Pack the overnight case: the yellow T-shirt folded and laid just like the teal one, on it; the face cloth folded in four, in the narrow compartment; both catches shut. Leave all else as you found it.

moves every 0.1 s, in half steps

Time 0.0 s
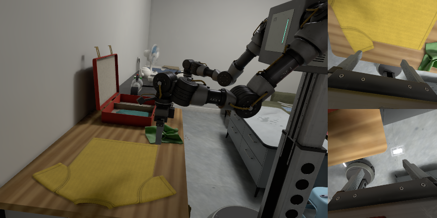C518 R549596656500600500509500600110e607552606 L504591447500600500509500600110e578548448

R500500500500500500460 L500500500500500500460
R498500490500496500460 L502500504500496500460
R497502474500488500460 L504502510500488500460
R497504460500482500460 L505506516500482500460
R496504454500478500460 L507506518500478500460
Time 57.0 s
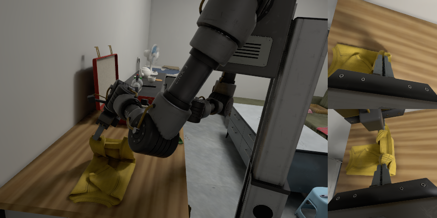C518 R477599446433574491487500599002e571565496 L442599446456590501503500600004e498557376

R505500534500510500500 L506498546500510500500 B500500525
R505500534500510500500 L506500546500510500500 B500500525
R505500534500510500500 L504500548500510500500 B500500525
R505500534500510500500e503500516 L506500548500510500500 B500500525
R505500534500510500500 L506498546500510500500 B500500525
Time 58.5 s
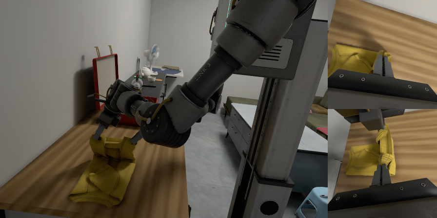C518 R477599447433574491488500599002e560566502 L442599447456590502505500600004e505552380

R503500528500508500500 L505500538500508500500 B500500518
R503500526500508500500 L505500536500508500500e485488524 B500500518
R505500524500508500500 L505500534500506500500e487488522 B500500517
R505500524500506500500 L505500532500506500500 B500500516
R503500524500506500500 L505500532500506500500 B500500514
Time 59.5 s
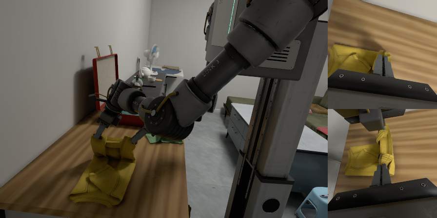C518 R477599448433574492489501599002e556566504 L442599450456590502506500600004e507548383

R504500514502504500500 L501500518500504500500 B500500507
R504500512502504500500 L501500516 B500500506
R502500510500504500500 L504498514500502500500 B500500504
R502500508 L502498512500502500500 B500500503
R502500506500502500500 L502500508
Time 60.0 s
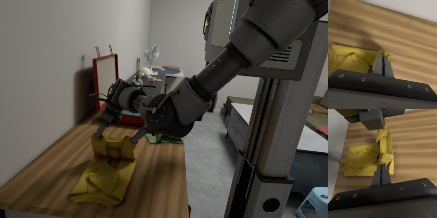C518 R478599449433574493490500600002e556566504 L442599451456590503507500600004e507547384

R500500504 L502502506500502500500
R500500504 L502500504
L500500504
L500500502
hold
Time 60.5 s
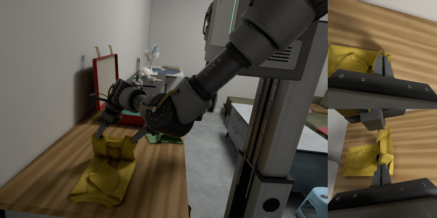C518 R478599450433574494491500600002e556566504 L442599452456590503508500600004e507547385

hold
L500500500
Re484500507
R500498500e468498513
Re463498515
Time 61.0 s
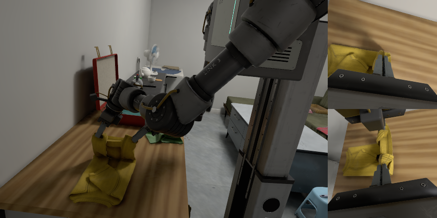C518 R478599450433574494491500600002e553566506 L442599452456590503508500600004e507547385

R498500490498498500500 L500500492502500498500
R499502480498494498500 L499500480504500498500
R499502470498492496500 L499500470506500496500
R499502464496490496500e482498499 L499502466506500496500
R497504460494490498500e480498505 L497504462508502496500
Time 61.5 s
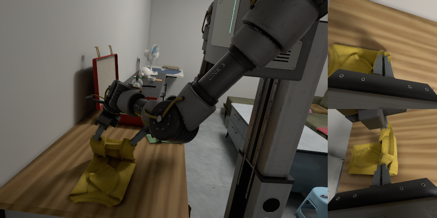C518 R477600443435575488485503599002e548565506 L442599446459591507508495600004e510549381

R495506460494488498500e482498505 L497506462508502494500
R497508458494488496500e484498505 L497508460508500494500
R497510456494486496500 L497510458510500494500
R498510452494486496500 L498512454510500492500
R498510452492486496500 L497512456510500492500
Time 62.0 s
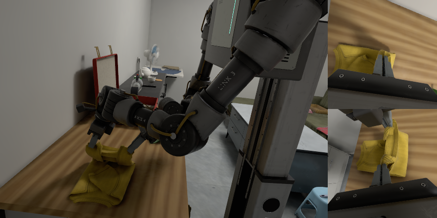C518 R476602431439576477474508596002e544565506 L441602434465592516508486599004e517554376

R498512452494490496500 L497514456510502494500
R497518456498494496500 L500518454510502494500
R497520456500498496500 L500520454510502492500
R497524456500500496500 L500524454508502492500
R499526456500500496500 L497526456508502492500
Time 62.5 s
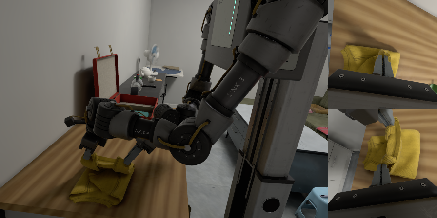C518 R475608419443578474472510595002e543565498 L441607422471592525509477597004e522557374

R499528460500498496500 L497528458508502494500
R497528464502498498500e491498466 L497530462508500494500
R497526466504500498500 L499528464508502494500
R497524466506500498500 L497528464506502496500
R497526470508500500500 L497528466506502496500
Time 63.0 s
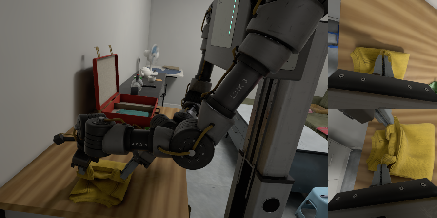C518 R475615410444580477471507596002e541564488 L440615412476592531509470595004e521557370

R499524474508498502500 L499526472e491496476
R501524478508498500500 L499524476504500498500
R499520482508500500500 L499522480504500498500
R499518484506500500500e483492475 L499520484504500498500
R500510490504500500500e484494487 L498514488
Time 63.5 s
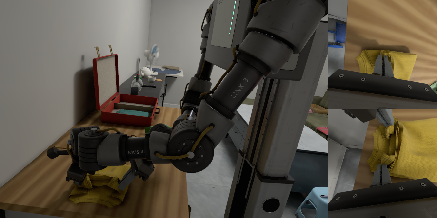C518 R474621404444581482471500596002e539563479 L440621406478591535509466594004e519556365

R500504498 L500506494502500500500
R500500500
hold
hold
hold
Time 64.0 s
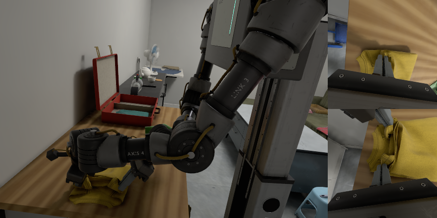C518 R474621404444581483471500596002e538562478 L440621406478591536509466593004e519556365

hold
R500502498 L500502500
hold
hold
R500504500 L500504504
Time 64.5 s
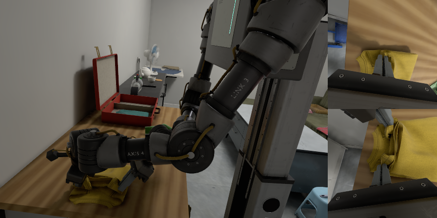C518 R474622404444581483471500596002e538562478 L440622406477591536509466593004e519556365

R502508502 L502510508
R502510502 L502510510
R500508500500500500508 L502508508500500500510
L500502506500502500506
L500498502
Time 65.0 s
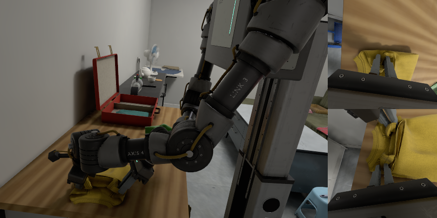C518 R474624404444581483471500596010e538562478 L440623408478591536510466593011e519556365

Re473498515 L500496500500500500500
Re449494526
Re439490530
Re441486524
Re441484522
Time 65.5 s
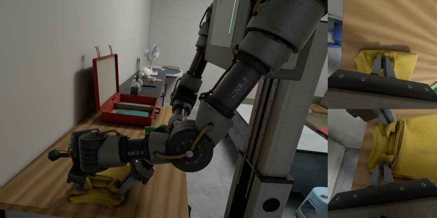C518 R474624404444581483471500596010e527560483 L440623408478591535510466593009e519556365

Re443482518
R500500500500500500510e448482514 L500500500500500500511
Re466486509 L500498500
R500498498 L500494498
R500498492 L500494490494500500500
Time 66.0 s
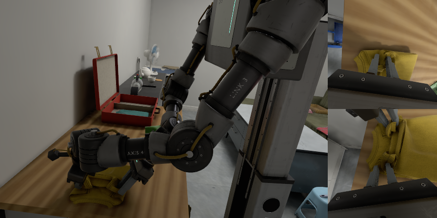C518 R474623404443581483471500596020e516556486 L440622408478591535510466594020e519556365

R501498484498500498500 L499498480488500502500
R501498478496500498500 L499500476486500502500
R501500478 L499502476484500501500
R499498480496498500500 L499502478484500501500
R499498480 L499502476484500501500
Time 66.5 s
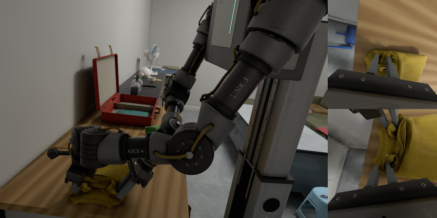C518 R474623399444581480471503596020e517556482 L440623402477595522510480597020e520556363

R499498480496500500500 L499500476484500501500
R499498480 L499500476484500501500
R499498480498500498500 L499502476484500501500
R499498480498500498500 L497502476484500501500
R499498480496500500500 L497500476484500501500
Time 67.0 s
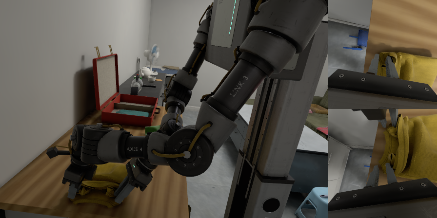C518 R474623393445581479471505596020e518556477 L439623395475597508511494599020e519555360

R501498482496500500536e492494490 L499498478486500504536
R500488486496500502500 L499490484492500504500
R498478492496500504500 L500480490496498504500
R500476498494500504500 L500476498500498506500
R500476500494500504500 L500476500500498506500
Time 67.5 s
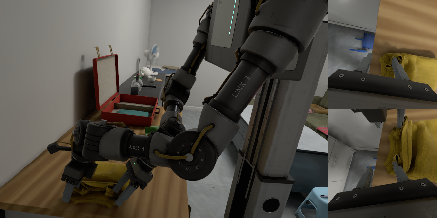C518 R474618391443578475471509595056e516555477 L439619392471596503510500600056e520556357

R500478500496500504500 L500476500500498504500
R500480502496500504500 L500478500500500504500
R500480504 L500480504502500504500
R500480506496502502500 L500480506502498504500
R502480508496502502500 L502478512500498506500
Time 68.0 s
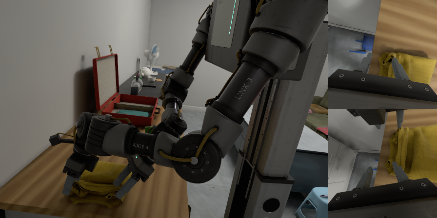C518 R474613391441576473471512595056e514555480 L439613393467595503508500600056e523557356

R502482514498500502500 L502480514
R501482516498500504500 L501482518500500504500
R499482518 L501482522502498504500
R499484522498500502500 L501484524500498504500
R501486522496500502500 L501484524500500504500
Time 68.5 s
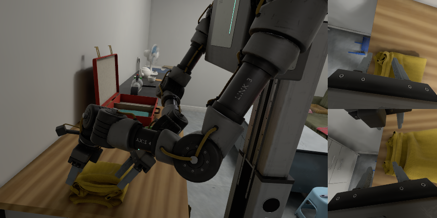C518 R474608396439574471471513595056e511554486 L439608398464593502507500600056e524557357

R502490514 L501488516
hold
hold
hold
hold
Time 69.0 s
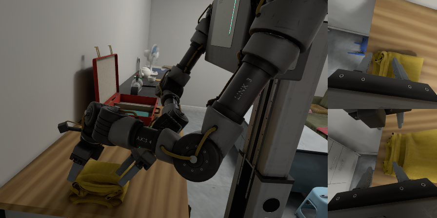C518 R474607397439573470471514595056e510554488 L439607399463593503508500600056e524557358

hold
B500500492
B500500477
R500498502 L498498502 B500500459
L498498506 B500500445
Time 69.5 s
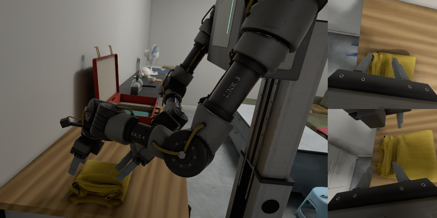C518 R471607406437573476479514597056e513554492 L437607411463593506516500599056e519557362

R500500506 B500500436
B500500433
B500500437
B500500445
B500500459
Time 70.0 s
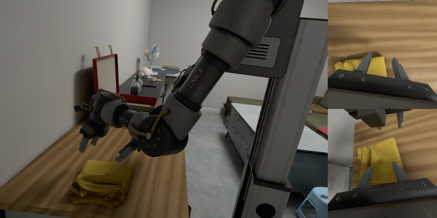C518 R468607431433573490501514599056e528554505 L436607443466593514538500593056e504557377

B500500477
R498500498 L500500496
R498502496 L500502494
L500502496
hold
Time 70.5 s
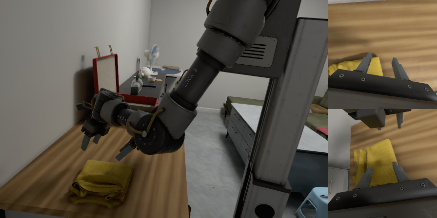C518 R468608433433573492503514599056e532554506 L436607446466593515540500592056e502557379

hold
hold
R504500506500500496500 L504500500498496498500
R510502510500498494500 L506500496496492496500
R514504514500498492500 L508502496496490496500
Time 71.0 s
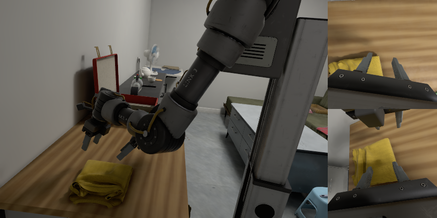C518 R469608434435575491503514599056e533554508 L436607446467594512536501593056e502557381

R513506520500498490500 L508504496494488496500
R513506518498496488500 L510506498494486494500
R513510518498496488500 L510506496494486494500
R513514516500496488500 L510510496494484494500
R512516514500498486500 L508512494492484494500
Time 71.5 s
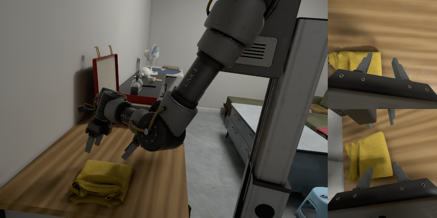C518 R472610439444582489502514599056e540558512 L439610445471596503524504597056e503558384

R510516512500498486500 L506514496492484494500
R508518508500496486500 L508516496492484494500
R506520504500496486500 L506518496492482492500
R506522502498498486500 L504518496492484492500
R506528500498498486500 L504524496494488492500
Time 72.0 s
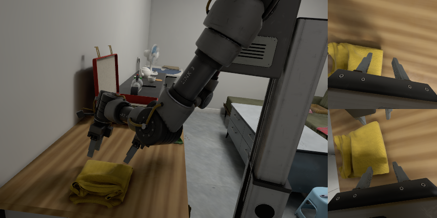C518 R474616441455589488501514599056e548561507 L441614444479597492510510599056e501556389

R504530500500498488500 L504530496494490490500
R504532500500498488500 L502536496496492490500
R502532498500498490500 L502538496496494490500
R502530500500500492500 L502538496496494492500
R500522500500500492500 L502532498496494494500
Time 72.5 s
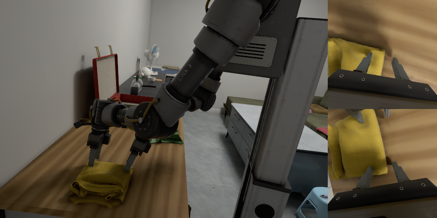C518 R475624441464593488501514599056e550562501 L441624443488598487504514599056e498554393

R502512500 L502518498
R502504500 L502506500500500498500
hold
R500500500 L500500500
hold
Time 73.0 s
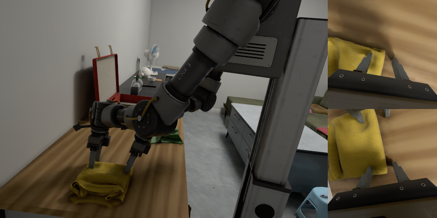C518 R475625441466593487501514599056e551562499 L441626443489598486504514599056e497553395

hold
hold
R500498502
hold
hold
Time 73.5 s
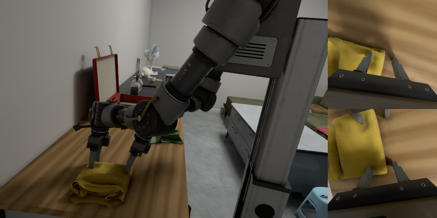C518 R475625441466593487501514599056e551562500 L441626443489598487504514599056e497553395

hold
R500502500
R498504500 L500502500
R498504498 L500504500
R498504498 L500504500
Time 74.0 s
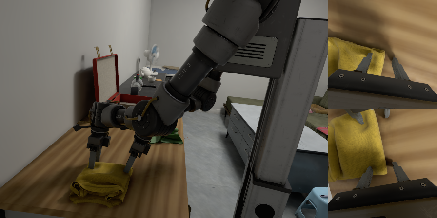C518 R475626441466593487501514599056e550562499 L441626443489598486504514599056e497553395

R498504500
R498504500 L498502500
R498504498 L498504498
R498504496 L500504496
R498504494500500500495 L500502494500500500495
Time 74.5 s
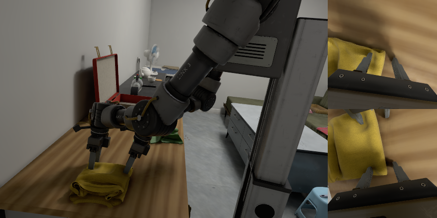C518 R474627440466593488501514599057e550562499 L441627442489598486504514599056e497553395

R498502492 L498502492
R498502490498500500489 L498502492500500500494
R498502492 L498502494
R500502496500500500495 L500502494500500500495
R500502496 L500504494
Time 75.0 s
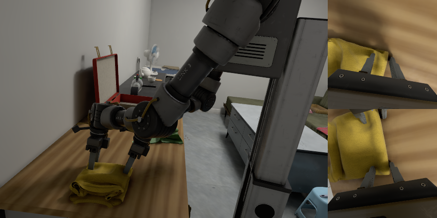C518 R474627438465593487501514599041e549562498 L441627440489598486503514599041e497554393

R500504496502500500495 L500504494502500500495
R500504494 L498502494
R498504496500500500492 L500502494500500500495
R500504494 L500504494
R500504496500500498496 L500504496500500500490
